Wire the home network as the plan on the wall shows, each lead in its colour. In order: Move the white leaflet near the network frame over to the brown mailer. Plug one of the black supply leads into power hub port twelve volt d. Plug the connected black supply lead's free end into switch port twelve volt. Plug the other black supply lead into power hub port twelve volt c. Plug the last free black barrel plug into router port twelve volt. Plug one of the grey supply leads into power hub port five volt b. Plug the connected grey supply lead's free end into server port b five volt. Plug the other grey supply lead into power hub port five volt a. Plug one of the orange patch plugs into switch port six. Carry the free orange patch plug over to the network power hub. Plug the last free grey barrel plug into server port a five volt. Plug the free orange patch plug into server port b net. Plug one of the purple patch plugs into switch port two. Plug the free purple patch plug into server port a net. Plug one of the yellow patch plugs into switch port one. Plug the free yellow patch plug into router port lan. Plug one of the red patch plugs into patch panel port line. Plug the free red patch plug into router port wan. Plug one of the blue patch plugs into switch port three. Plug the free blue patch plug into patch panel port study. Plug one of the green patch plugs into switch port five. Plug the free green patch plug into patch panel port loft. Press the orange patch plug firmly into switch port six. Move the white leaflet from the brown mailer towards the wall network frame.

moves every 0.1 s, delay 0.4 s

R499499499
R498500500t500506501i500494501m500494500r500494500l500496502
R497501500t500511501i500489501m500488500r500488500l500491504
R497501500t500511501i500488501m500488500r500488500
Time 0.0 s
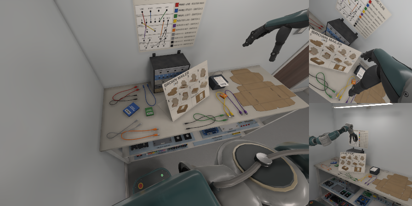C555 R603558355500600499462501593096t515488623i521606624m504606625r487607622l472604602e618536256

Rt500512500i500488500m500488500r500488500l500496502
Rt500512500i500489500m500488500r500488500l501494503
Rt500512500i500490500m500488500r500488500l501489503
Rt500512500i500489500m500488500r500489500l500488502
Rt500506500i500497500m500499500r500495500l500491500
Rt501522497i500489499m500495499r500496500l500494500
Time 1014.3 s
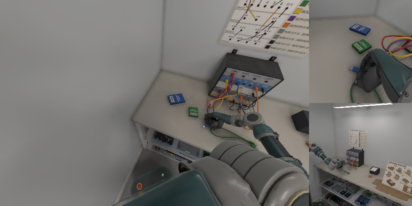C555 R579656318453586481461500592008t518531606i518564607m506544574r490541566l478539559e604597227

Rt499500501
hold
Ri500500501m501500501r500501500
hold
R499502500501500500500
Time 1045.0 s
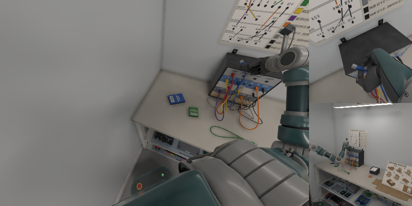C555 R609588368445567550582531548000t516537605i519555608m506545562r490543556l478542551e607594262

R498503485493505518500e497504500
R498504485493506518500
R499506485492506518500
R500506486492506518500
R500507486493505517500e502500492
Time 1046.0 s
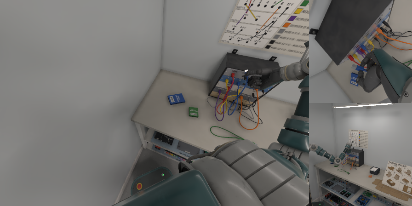C555 R608590353422537551551584517000t516537605i519555608m506545562r490543556l478542551e605598260

R500509486493505517500e500500487
R500510486493505517500e501499487
R499510489494504515500t505513493e500499489
R500512492495504512500
R500512497
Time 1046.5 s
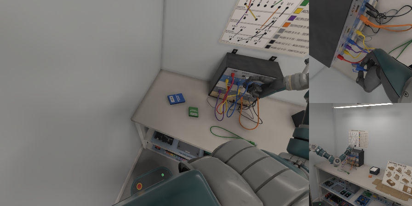C555 R608595347419518556523597501000t516537605i519555608m506545562r490543556l478542551e607596253

R500511501
R499506502500500500500
hold
R499500500
hold
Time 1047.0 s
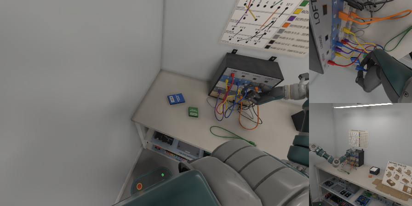C555 R608600343420507560503600492000t517537605i519555608m506545562r490543556l478542551e606598248

R500500501
R502500507
R504500514499499499500
R506499519
R506500519499498500500
R506500518499498500500
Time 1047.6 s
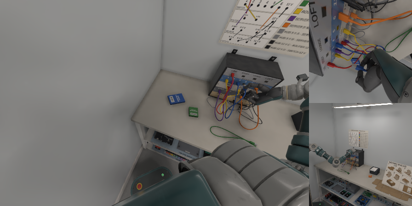C555 R609602344420507560502600492000t518537605i519555608m506545562r490543556l478542551e606598248

R506499517
R503499511499500499500
hold
hold
hold
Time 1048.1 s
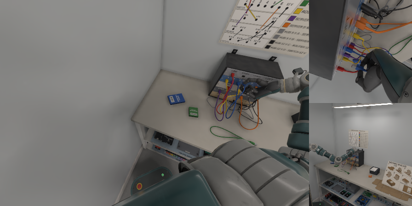C555 R612602353418508557503600491000t518537605i519555608m506545562r490543556l478542551e609593257

R500499500
R501500504500502500500t503514493i503486491
R502499508500503499500
R503499510501504499500t503515493i503485490
R503499510501504499500
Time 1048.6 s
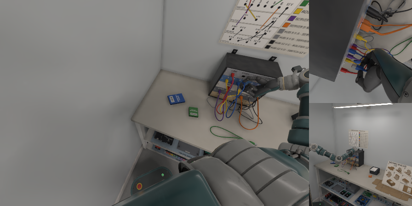C555 R613602355419509557504599490000t518537605i519555608m506545562r490543556l478542551e610591260

R502500508500503499500
R501499506
R501499504
R501499504499500500500
hold
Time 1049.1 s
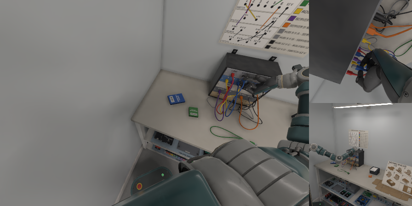C555 R615602360422509562504599490000t517537605i519555608m506545562r490543556l478542551e610590262

hold
hold
R500499501499500499500t504516492i503483489
R500499501499500498500t504517491i503482488
R501499502499500499500
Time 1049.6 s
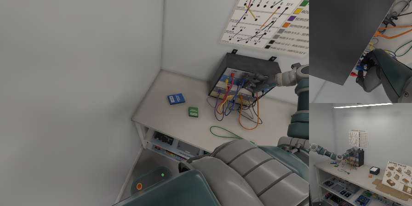C555 R616602362422511562505599489000t517537605i519555608m506545562r490543556l478542551e610588264

Ri504482487
R501498502499500500500
R500498503
hold
R498499503
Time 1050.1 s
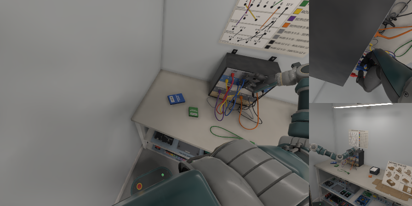C555 R617602363422512562506599487000t516538605i519555609m506545562r490543556l478542551e611588265

R499499502
hold
hold
hold
hold
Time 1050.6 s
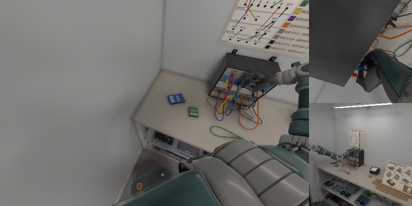C555 R616602363423513562506599486000t516538605i519555609m506545562r490543556l478542551e611587265

R500499502
hold
R500499503
R499498504500500500500
Rt506516491
R500499503
R501499503500500500500
hold
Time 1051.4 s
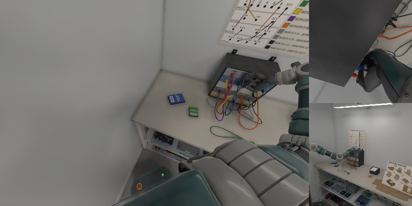C555 R617602364422513562506599486000t516538605i519555609m506545562r490543556l478542551e611586266

hold
R500499501500500500500
R499499500t505513494i503486491
R499499500t502504498i501495497
R499498500t500499500i500501500
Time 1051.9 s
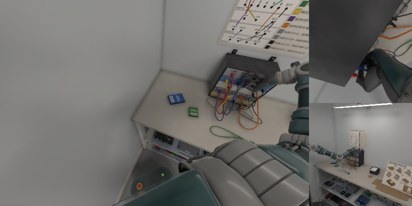C555 R617602364423513562505599486000t516538605i519555609m506545562r490543556l478542551e611586267

Rt500499500
Rt500498500i500501499
Rt500497501i500501499
Rt500495502i499505499m500499502r500499501l500499501
Rt501496500i499506499m500499505r500500503l500499504
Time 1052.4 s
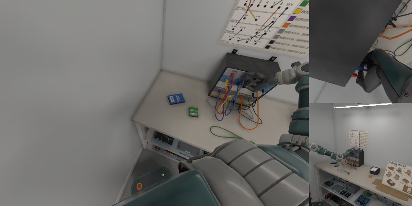C555 R617602363423513562505599486000t516536605i518557609m506545562r490543556l478542551e611586266

Rt502499500i500504499m500500506r500499504l500499503
Ri500501500m500500506r500497505l501499505
R498500498500501500500i500499500m500500506r500498505l501499504
R498500496503505501500m500499505r500499505l501499504
R499500494506511501500m500500502r500500502l500500502
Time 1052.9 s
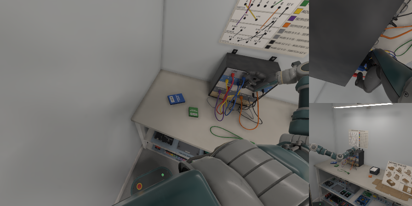C555 R617602363423513562505599486008t516531606i518563608m506544566r490543558l478541554e611586266

R499500492507514501500m500500502r500500502
R499499492507514501500l500500501e491522476
R499499492507514502500
R499499493507513502500
R499499495505508501500
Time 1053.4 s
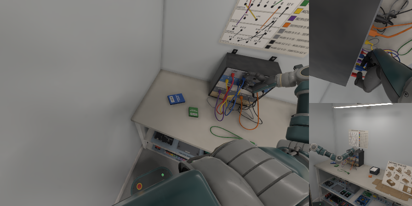C555 R617602362429509570503599490007t518532606i518563608m506544573r490540565l479539559e609590262

R499499498502503500500
hold
hold
hold
hold
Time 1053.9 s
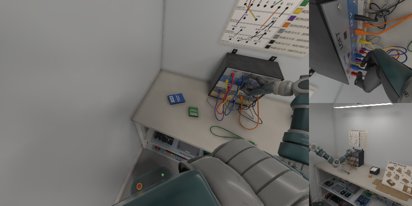C555 R617601360444500583500600500007t518532606i518563608m506544574r490540566l478539560e604601251

R498500500
R497500501t500502500i500497500
Rt500504500i501495500
Rt500504500i501495500
Ri501495500
Rt500502500i500495500
Ri499500500
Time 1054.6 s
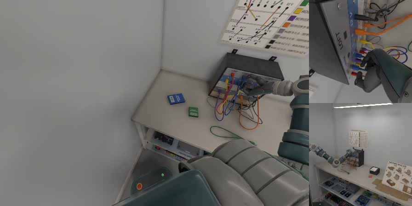C555 R617601361444500583500600500006t518532606i518562608m506544574r490540566l478539560e604601251

R499499500t500502500
Rt500503500i500502499
hold
Rt500504500
Rt500499500i500499500
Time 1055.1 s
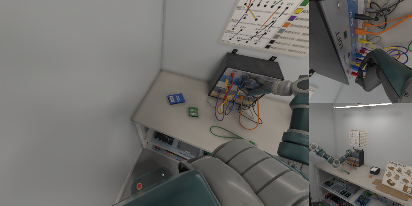C555 R617601361444500583500600500000t518537606i518556608m507544574r490540566l478539560e604601251

Rt501508495i502491496m500500498r500500499l500500498
Rt502516489i503483490m500500497r500500497l501500497
Rt504521484i505479485m500500497
Rt503523483i504477484m500500497r500500497l501501497
R501499502498500501500t504524481i505476482m500500497r500500497
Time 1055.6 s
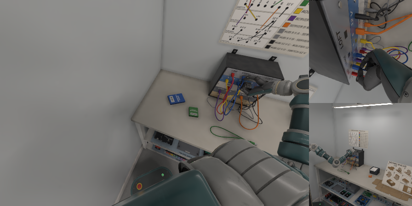C555 R617601361444500583500600500000t517540607i518559608m506544575r490540566l478539560e604601251

R502499504496500502500m500500497r500500497l500500498
R502499506t505525481m500500497r500500497l500500498
R503499507498500501500m500500497l500500498
R503499508498500501500m500500497r500501497l500501498
R503498509
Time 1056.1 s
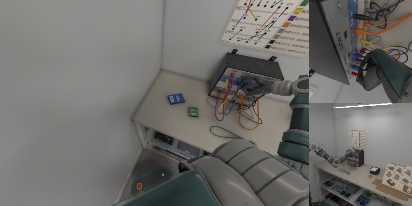C555 R617601361444501583500600499000t517539607i518558609m507544570r490540562l479540555e604601252

R502498510499501500500i506475481m500500497l500501498
R500498509m500501498r499501499
R499499509
R499499507500500500500
R501499507m500500499r500501499l500501500
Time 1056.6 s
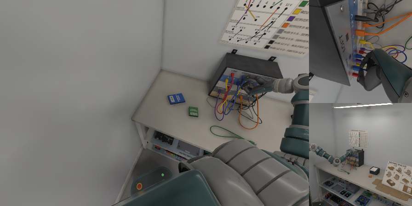C555 R618601363444503582497600494000t514540607i518559609m507544565r490541557l479541552e607598256

R502499507499500500500
R503499508
R503498509
R502499509
R500499510501500499500
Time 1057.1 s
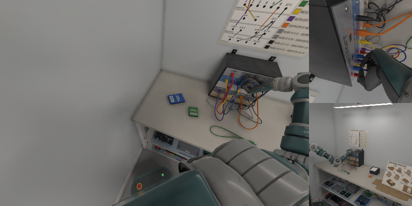C555 R619601364444504583496600493000t514540607i518559609m507545563r490542556l478542551e607597257

R499500508504500498500
R499500505507500497500
R499500503507500497500
R498499501505500497500r500501500
R498499501t506518486i505481486m500499503r500500502l500499501
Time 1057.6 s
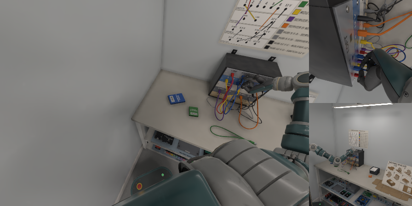C555 R619601365444505583496600491000t514540607i518559609m507545562r490543556l478542551e608596258

Rt504504495i502494495m500498507r500499503l501498505
Rt503493500i500504498m500500508r500498507
Rt503491501i499506499m500501507r500499504l500499503
Rt502490503i498506501m500500505l500500502
Rt500495500i499503501m499500502r500500502
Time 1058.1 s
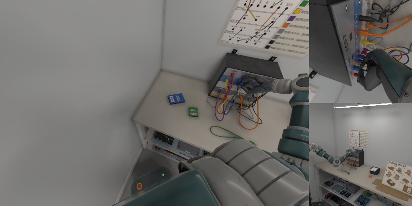C555 R618601363444501583500600499000t515539607i518559609m507545563r490543557l478542551e605600254

Rt500500499i500500501m499500502l500500502
R498499497i500499500m500500501r500500502
R501500492r500500502
R504500486l501500501
R506499480r500499501
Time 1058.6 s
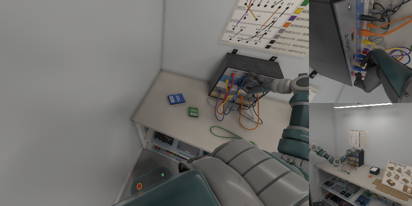C555 R618601363444500583500600500010t518529608i518564608m506544573r490541562l478540557e605600254

R505499479r500499501
R502500486l500499501
hold
hold
hold
